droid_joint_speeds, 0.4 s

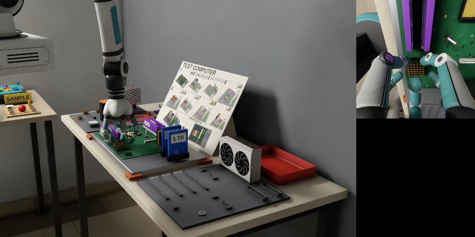R joints -19 59 112 -21 13 103, 456 115 53, -3 -10 -99, 45 -89 7, 42, tips 0 -29 146, 27 -9 147, 22 30 147, 12 -17 93, -35 -11 147. Torso joints 862. Base. Camera -217 -1112 555, 58 76 -29, 80 -60 0

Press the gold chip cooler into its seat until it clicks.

[0.03, -0.06, 0.05, -0.01, 0.00, -0.03, 0.74, 0.000, 0.000, 0.000, 0.000, 0.000, 0.000, 0.000, 0.000, 0.000, 0.000, 0.000, 0.000, 0.000, 0.000, 0.000, 0.000, 0.000, 0.000, 0.000]
